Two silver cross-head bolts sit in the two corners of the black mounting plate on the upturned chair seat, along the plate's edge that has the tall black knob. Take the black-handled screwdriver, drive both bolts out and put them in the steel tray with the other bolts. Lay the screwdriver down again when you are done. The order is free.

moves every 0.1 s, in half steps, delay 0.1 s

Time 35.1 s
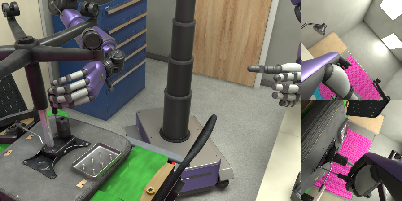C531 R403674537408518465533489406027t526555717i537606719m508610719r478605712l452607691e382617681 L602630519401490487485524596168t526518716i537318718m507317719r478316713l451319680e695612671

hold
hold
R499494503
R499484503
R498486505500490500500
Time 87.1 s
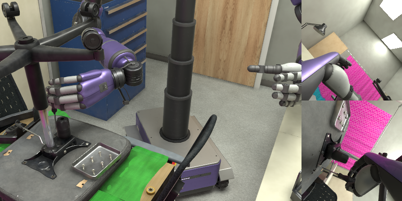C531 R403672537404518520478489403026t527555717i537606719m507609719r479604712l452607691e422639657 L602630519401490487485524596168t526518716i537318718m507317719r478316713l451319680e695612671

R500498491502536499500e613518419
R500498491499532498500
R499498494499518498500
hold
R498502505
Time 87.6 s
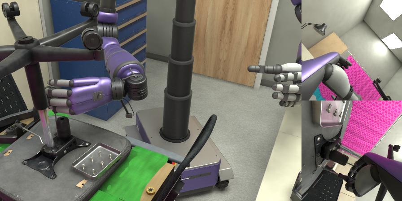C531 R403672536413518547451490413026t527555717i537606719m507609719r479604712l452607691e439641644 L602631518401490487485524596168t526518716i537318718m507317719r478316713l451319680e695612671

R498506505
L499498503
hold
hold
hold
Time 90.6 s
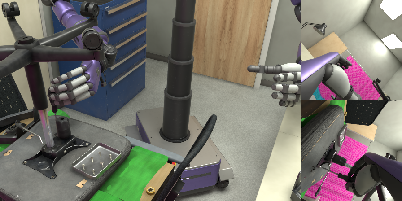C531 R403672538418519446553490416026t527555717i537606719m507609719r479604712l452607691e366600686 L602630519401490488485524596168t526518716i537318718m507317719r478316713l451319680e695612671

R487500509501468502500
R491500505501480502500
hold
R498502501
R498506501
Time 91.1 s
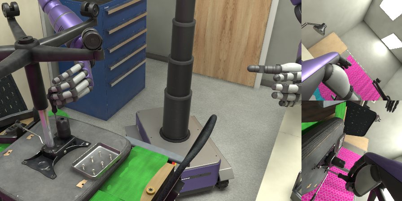C531 R402672538431519430569489429026t527555717i537606719m507609719r479604712l452607691e355588682 L602630519401490487485524596168t526518716i537318718m507317719r478316713l451319680e695612671

hold
hold
hold
hold
R499504503
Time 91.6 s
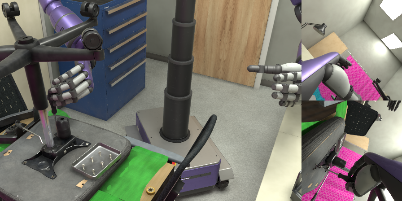C531 R402673538430519431568490428026t527555717i537606719m507609719r479604712l452607691e356589683 L602630519401490487485524596168t526518716i537318718m507317719r478316713l451319680e695612671

R497508504
hold
hold
hold
hold
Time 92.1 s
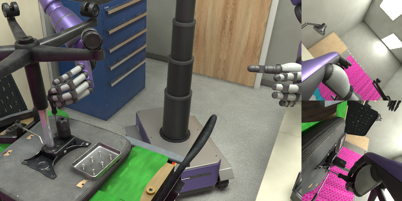C531 R402674538430518431568490428026t527555717i537606719m507609719r479604712l452607691e356590683 L602630519401490487485524596168t526518716i537318718m507317719r478316713l451319680e695612671

R499494503
R498486505500498500500
R496486505500488500500
R492492506500478500500
R490498507498472501500
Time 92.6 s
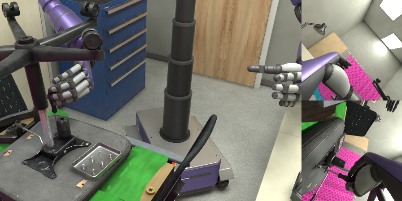C531 R402672539434519427572490432026t527555717i537606719m507609719r479604712l452607691e351582680 L602630519401490487485524596168t526518716i537318718m507317719r478316713l451319680e695612671

R490500507498474501500
R491500505499484503500
hold
R498504501
R499508503500504500500
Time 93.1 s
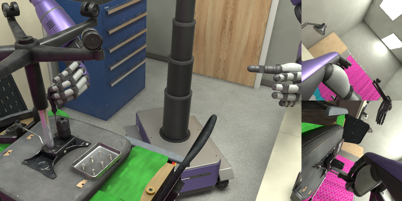C531 R402672539447518417583490445026t527555717i537606719m507609719r479604712l452607691e346573675 L602630519401490487485524596168t526518716i537318718m507317719r478316713l451319680e695612671

hold
hold
hold
hold
R499504503
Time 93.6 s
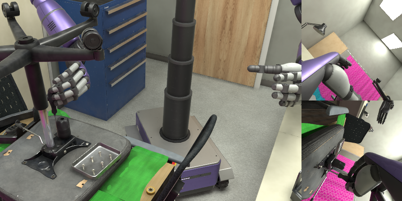C531 R402673539446519418582490443026t527555717i537606719m507609719r479604712l452607691e346574676 L602630519401490487485524596168t526518716i537318718m507317719r478316713l451319680e695612671

R499508503t500528491m500495498r500497499
hold
hold
R496500502
R496492502
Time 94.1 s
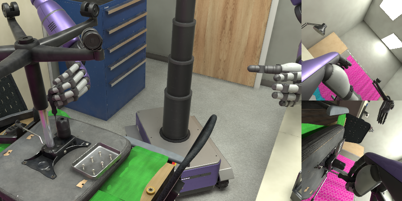C531 R402674539446518418582490443026t526555717i537606719m507609719r478605712l452607691e347575676 L602630519401490487485524596168t526518716i537318718m507317719r478316713l451319680e695612671

R499486503500502500500
R504486500500516500500
R508492498500532500500e553588529
R512496496498538501500
R512498496498538501500
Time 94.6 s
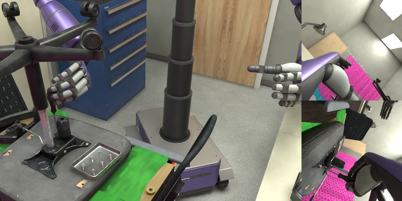C531 R401672538434518427572490431026t526555717i537606719m507609719r478604712l452607691e355587682 L602630519401490487485524596168t526518716i537318718m507317719r478316713l451319680e695612671

R511498494499536498500
R511496494499536498500
R510496493499536498500
R510498493499536498500e602600475
R509498491499536498500e604594462
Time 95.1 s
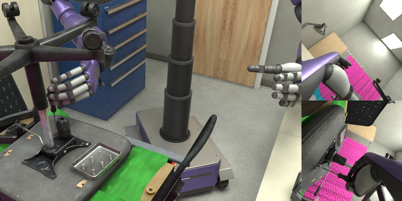C531 R402672538412518456543490410026t526555717i537606719m507609719r478604712l452607691e379613686 L602630519401490487485524596168t526518716i537318718m507317719r478316713l451319680e695612671

R507500492502536499500
R506498490502536499500
R506498490499536498500
R506498490499538498500
R504498491500538500500
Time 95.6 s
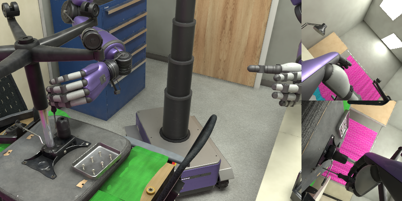C531 R403672537402518489509490401026t526555717i537606719m507609719r478604712l452607691e406632676 L602630519401490487485524596168t526518716i537318718m507317719r478316713l451319680e695612671

R503496489500536500500
R502498490499534498500
R502498495499520498500
R502498499
R500504504500498500500
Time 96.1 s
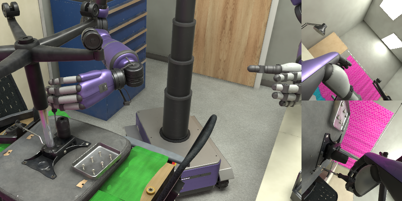C531 R403672536403518517481490402026t526555717i537606719m507609719r478604712l452607691e424639664 L602631518401490487485524596168t526518716i537318718m507317719r478316713l451319680e695612671

R500506504
R499506503
hold
R499498503
hold
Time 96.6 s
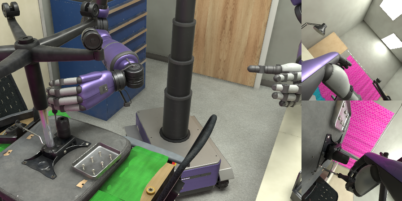C531 R403673537403518516482490402026t526555717i537606719m507609719r478604712l452607691e423639665 L602630519401490487485524596168t526518716i537318718m507317719r478316713l451319680e695612671

hold
R501504502
R501506502
hold
R499502503
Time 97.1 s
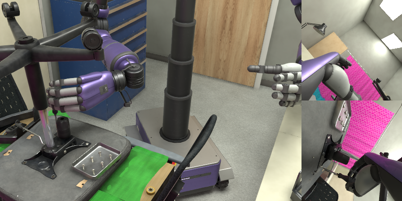C531 R404674537403518516482489402026t526555717i537606719m507609719r478605712l452607691e424639665 L602630519401490487485524596168t526518716i537318718m507317719r478316713l451319680e695612671

hold
hold
R499492503e505502475
R497484504502498499500
R497486506500486500500
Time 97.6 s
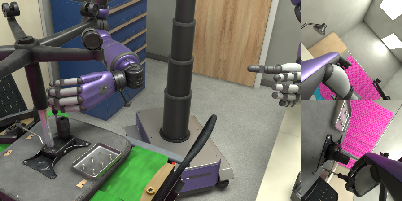C531 R404673537403518516482490402026t526555717i537606719m507609719r478605712l452607691e422639665 L602630519401490487485524596168t526518716i537318718m507317719r478316713l451319680e695612671

R497492511499474498500
R497498515500468500500
R497498515498468501500
R496500513498468501500
R495500512498468501500
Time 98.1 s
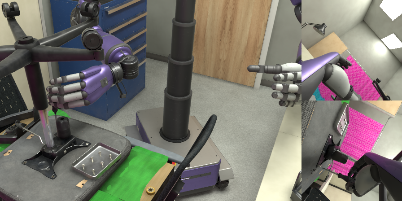C531 R404672537402519491507490401026t526555717i537606719m507609719r478605712l452607691e403631679 L602630519401490488485524596168t526518716i537318718m507317719r478316713l451319680e695612671

R493498513499468503500e423454513
R493500513499468503500e422450506
R492500511500468500500
R492500511500470500500
R492496511498470501500
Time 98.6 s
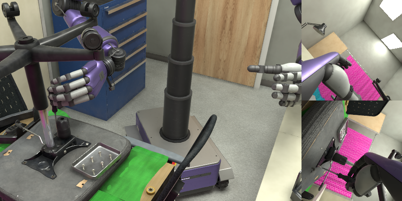C531 R403672538410519462537490408026t526555717i537606719m507609719r478605712l452607691e379614686 L602630519401490488485524596168t526518716i537318718m507317719r478316713l451319680e695612671

R492498511500470500500
R493500508500482500500
R495500503
R498504501
R500506500
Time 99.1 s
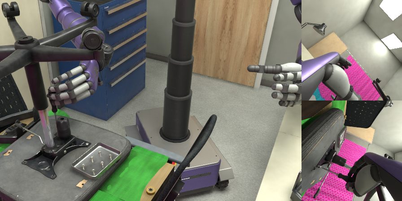C531 R403672538418519446553489416026t526555717i537606719m507609719r478605712l452607691e369604687 L602630519401490487485524596168t526518716i537318718m507317719r478316713l451319680e695612671

hold
hold
hold
Rt502528491
R499500503
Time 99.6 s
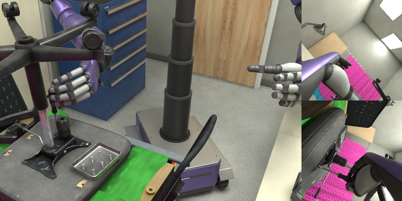C531 R403673538417518447552490415026t526555717i537606719m507609719r478605712l452607691e370605687 L602630519401490487485524596168t526518716i537318718m507317719r478316713l451319680e695612671

R497504504
R497508504
hold
hold
R499494503
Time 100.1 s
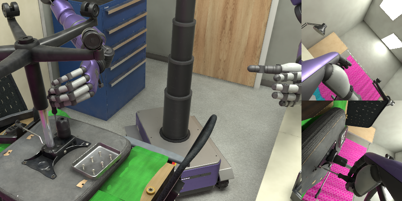C531 R403674538417518447552489415026t526555717i537606719m507609719r478605712l452607691e370605687 L602630519401490487485524596168t526518716i537318718m507317719r478316713l451319680e695612671

R499486503
hold
R499494503
R499498503
hold
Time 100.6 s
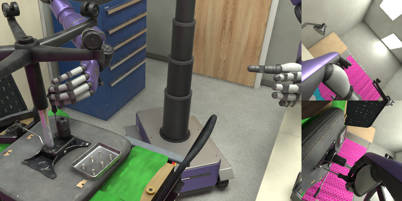C531 R403672538417519447552490415026t526555717i537606719m507609719r478605712l452607691e369604687 L602630519401490487485524596168t526518716i537318718m507317719r478316713l451319680e695612671

R498498501500502500500
R503498496500514500500
R506496490500526500500e574576473
R508496489500532500500e593588466
R506496490500532500500e597584461
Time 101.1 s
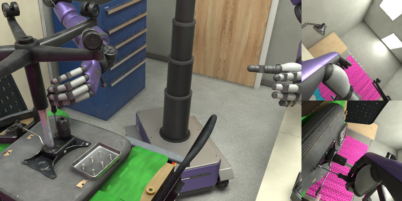C531 R403672537411518458541490409026t526555717i537606719m507609719r478605712l452607691e381615685 L602630519401490487485524596168t526518716i537318718m507317719r478316713l451319680e695612671

R505498493500532500500e600578458
R505498493500532500500e599570451
R505498493500532500500
R503498492500532500500
R503498492499530498500
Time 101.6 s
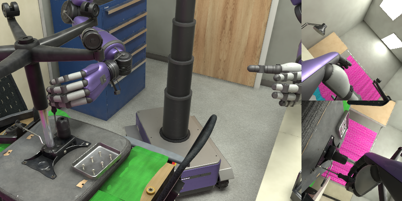C531 R403672537402518488511490401026t526555717i537606719m507609719r478605712l452607691e405632677 L602630519401490487485524596168t526518716i537318718m507317719r478316713l451319680e695612671

R500498491499530498500
R500498491500532500500
R501498493500530500500
R503498496500518500500
hold
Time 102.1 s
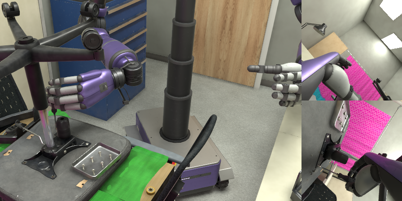C531 R403672536403518516482489402026t526555717i537606719m507609719r478605712l452607691e424639664 L602630518401490487485524596168t526518716i537318718m507317719r478316713l451319680e695612672

R497502504
R497506504
R499506503
R501502502499498498500
hold
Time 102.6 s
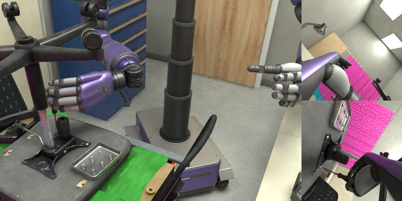C531 R403673536403518516482490402026t526555717i537606719m507609719r478605712l452607691e424639664 L602630518401490487485524596168t526518716i537318718m507317719r478316713l451319680e695612671

hold
R499494503
R499490503
R499490503
hold
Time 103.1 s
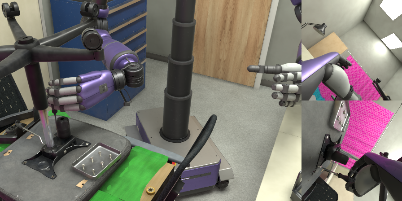C531 R403672536403519516482489402026t526555717i537606719m507609719r478605712l452607691e423639665 L602630519401490487485524596168t526518716i537318718m507317719r478316713l451319680e695612671

R499504503
R499508503501500502500
hold
hold
hold
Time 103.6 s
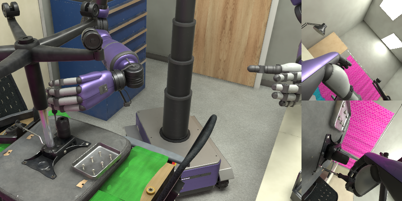C531 R403673536403518516482490402026t526555717i537606719m507609719r478605712l452607691e423639665 L602630519401490487485524596168t526518716i537318718m507317719r478316713l451319680e695612671

hold
R499504503
R499508503
R501506502
hold
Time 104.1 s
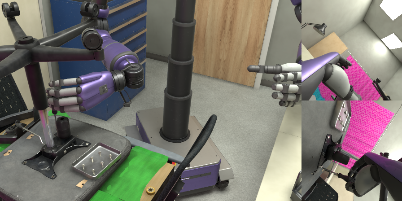C531 R403674536403518516482489402026t526555717i537606719m507609719r478605712l452607691e424639664 L602630519401490487485524596168t526518716i537318718m507317719r478316713l451319680e695612671

R499502503
hold
hold
R499496503
R499486503e505500475
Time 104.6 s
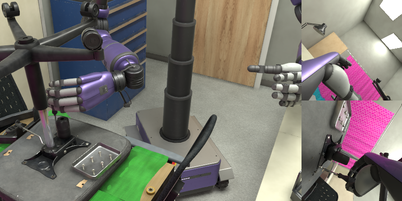C531 R403674536403518516482490402026t526555717i537606719m507609719r478605712l452607691e424639664 L602630519401490487485524596168t526518716i537318718m507317719r478316713l451319680e695612671

R499484503
hold
R500502504
R499508503
hold
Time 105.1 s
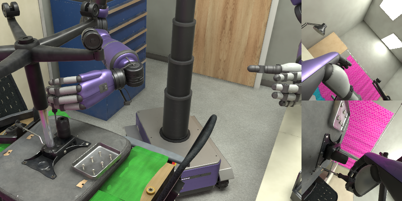C531 R404672536403518516482490402026t526555717i537606719m507609719r478605712l452607691e423639664 L602630519401490487485524596168t526518716i537318718m507317719r478316713l451319680e695612671

hold
hold
hold
R501504502
R501508502
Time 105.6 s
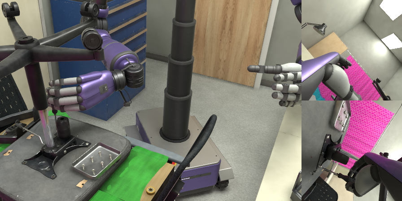C531 R403673536403518516482490402026t526555717i537606719m507609719r478605712l452607691e423639664 L602630519401490487485524596168t526518716i537318718m507317719r478316713l451319680e695612671

R501506502
hold
hold
hold
R499494503
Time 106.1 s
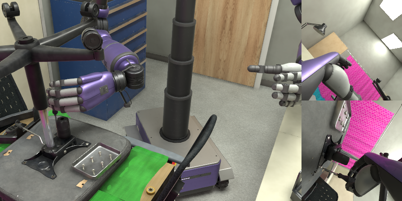C531 R404674536403518516482490402026t526555717i537606719m507609719r478605712l452607691e423639664 L602630519401490487485524596168t526518716i537318718m507317719r478316713l451319680e695612671

R497486504
R497486504
R496492502
R498502501
R498506501
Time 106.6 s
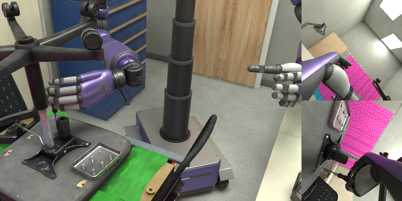C531 R403672536403518516482490402026t526555717i537606719m507609719r478605712l452607691e423639664 L602630519401490487485524596168t526518716i537318718m507317719r478316713l451319680e695612671

R499506503
hold
hold
hold
R501502502
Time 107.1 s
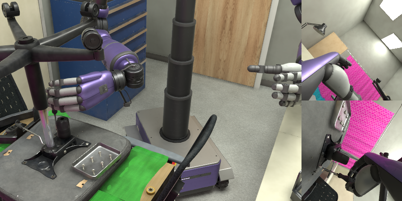C531 R403673536403518516482490402026t526555717i537606719m507609719r478605712l452607691e423639664 L602630519401490487485524596168t526518716i537318718m507317719r478316713l451319680e695612671

R501506502
hold
hold
R499502503
hold
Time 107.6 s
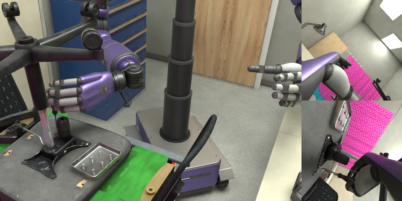C531 R404674536403518516482490402026t526555717i537606719m507609719r478605712l452607691e423639664 L602630519401490487485524596168t526518716i537318718m507317719r478316713l451319680e695612671

hold
R499496503
R499486503
R497484504
R499490503
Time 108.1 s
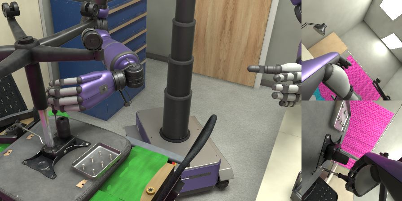C531 R403672536403518516482490402026t526555717i537606719m507609719r478605712l452607691e423639664 L602630519401490487485524596168t526518716i537318718m507317719r478316713l451319680e695612671

R499500503
R501508502
hold
hold
R499498503
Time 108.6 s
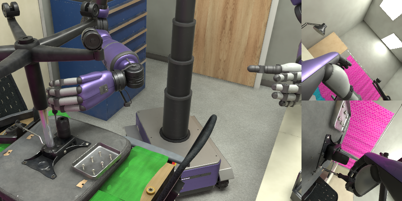C531 R404673536403518516482490402026t526555717i537606719m507609719r478605712l452607691e423639664 L602630519401490487485524596168t526518716i537318718m507317719r478316713l451319680e695612671

hold
hold
R499502503
R499506503
R499506503
hold
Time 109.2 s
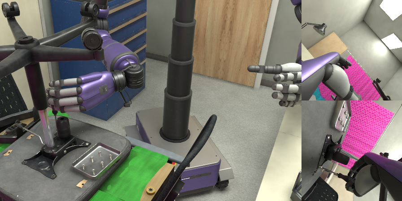C531 R404674536403518516482489402026t526555717i537606719m507609719r478605712l452607691e424639664 L602630519401490487485524596168t526518716i537318718m507317719r478316713l451319680e695612671

hold
R499494503
R499486503
R496486502
hold
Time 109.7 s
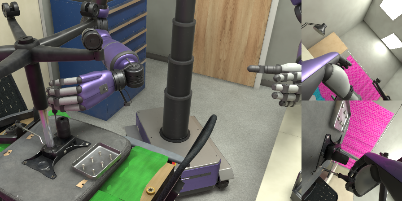C531 R403672536403518516482490402026t526555717i537606719m507609719r478605712l452607691e423639664 L602630519401490487485524596168t526518716i537318718m507317719r478316713l451319680e695612671

R499502503
R501506502
R501506502
hold
hold
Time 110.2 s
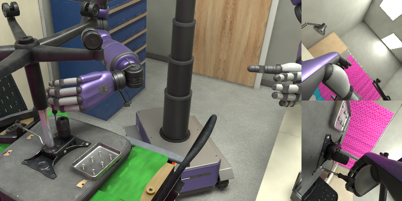C531 R403673536403518516482490402026t526555717i537606719m507609719r478605712l452607691e424639664 L602630519401490487485524596168t526518716i537318718m507317719r478316713l451319680e695612671

hold
R499502503
R499506503
hold
R499502503
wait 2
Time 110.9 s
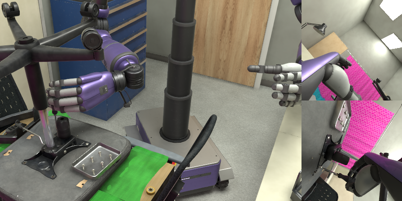C531 R403674536403518516482489402026t526555717i537606719m507609719r478605712l452607691e424639664 L602630519401490487485524596168t526518716i537318718m507317719r478316713l451319680e695612671

R499492503
R499486503
R496486502
hold
R496502502
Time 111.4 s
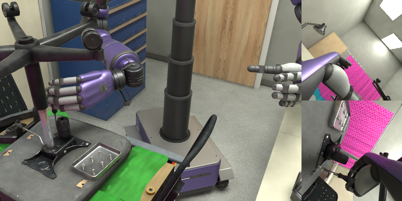C531 R403672536403518516482490402026t526555717i537606719m507609719r478605712l452607691e423639665 L602630519401490487485524596168t526518716i537318718m507317719r478316713l451319680e695612671

R498508501
hold
hold
hold
hold
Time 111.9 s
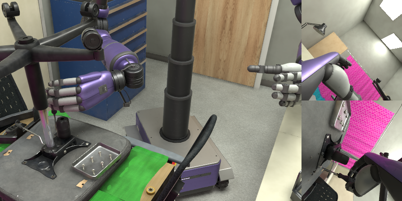C531 R403673536403518516482490402026t526555717i537606719m507609719r478605712l452607691e423639664 L602630519401490487485524596168t526518716i537318718m507317719r478316713l451319680e695612671

R500504504
R500508504
hold
hold
hold
